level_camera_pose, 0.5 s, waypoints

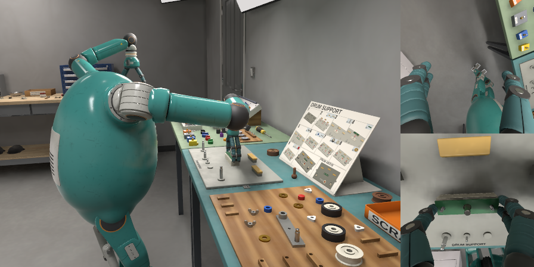R 132 428 1339, 0 100 0, 18 0 -98, 110, tips 0 -64 146, 12 64 148, -12 63 148. L -377 142 1754, -2 100 2, 94 2 -34, 126, tips 0 75 145, 12 -74 147, -12 -74 147. Base. Camera 469, -1 24 97, 100 2 0
R533607585500600500518500402110t500500500i500500500m500500500 L406536689498600502594502466126t500500500i500500500m500500500 B500500500

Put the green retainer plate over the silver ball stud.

R533608585500600500518500402096t500519502i500485502m500485502 L406536688498600501594502466126 B500501500
